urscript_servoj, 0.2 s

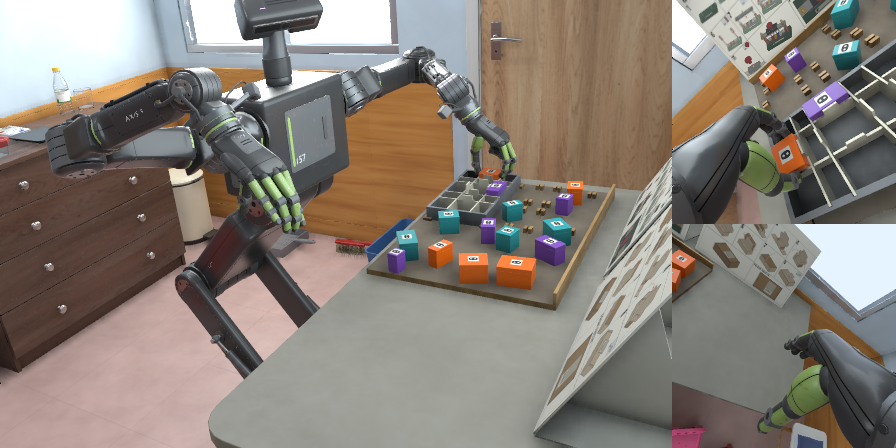R joints 34 107 -8 110 102 -74 18, 376 -441 252, 0 0 -100, 100 0 0, 96, tips 15 -12 123, 21 106 124, 4 106 125, -13 107 122, -28 104 102. L joints 125 88 -127 135 59 -67 60, 389 330 58, -1 -1 -100, -99 -11 1, 48, tips 15 -14 124, 24 -78 125, 6 -78 125, -10 -42 56, -22 -42 51. Torso joints 340. Camera 1075 -1122 658, -58 70 -41, 79 60 -10
servoj([0.5995, 1.8609, -0.1441, 1.9250, 1.7871, -1.2962, 0.3097]) # right
rq_move(0) # right
set_thumb([0.015, -0.012, 0.123]) # right
set_index([0.021, 0.106, 0.124]) # right
set_middle([0.004, 0.106, 0.125]) # right
set_ring([-0.013, 0.107, 0.122]) # right
set_little([-0.028, 0.104, 0.102]) # right
servoj([2.1903, 1.5292, -2.2150, 2.3557, 1.0331, -1.1713, 1.0469]) # left
rq_move(127) # left
set_thumb([0.015, -0.014, 0.124]) # left
set_index([0.024, -0.078, 0.125]) # left
set_middle([0.006, -0.078, 0.125]) # left
set_ring([-0.010, -0.042, 0.056]) # left
set_little([-0.022, -0.042, 0.051]) # left
set_torso([0.340])

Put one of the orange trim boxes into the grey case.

rq_move(119) # left
set_thumb([0.015, -0.013, 0.124]) # left
set_index([0.024, -0.079, 0.125]) # left
set_middle([0.006, -0.079, 0.125]) # left
set_ring([-0.010, -0.041, 0.056]) # left
